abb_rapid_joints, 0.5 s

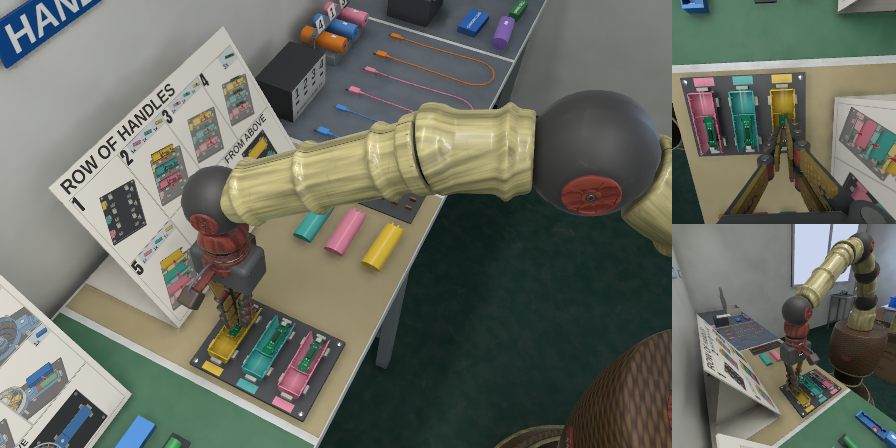R joints 2 39 19 63 0 59 103, 764 -23 41, 0 0 -100, 97 -25 0, 6. Torso joints 111. Camera 536 403 864, 11 -61 -79, -98 -21 2
MoveAbsJ [1.8,38.6,19.2,63.0,0.1,58.7,102.6], vmax, fine, tool0;
g_MoveTo 5.5;
Set_torso [110.8];

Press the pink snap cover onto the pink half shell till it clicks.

MoveAbsJ [1.8,38.5,19.2,63.1,0.0,58.6,102.6], vmax, fine, tool0;
g_MoveTo 10.0;
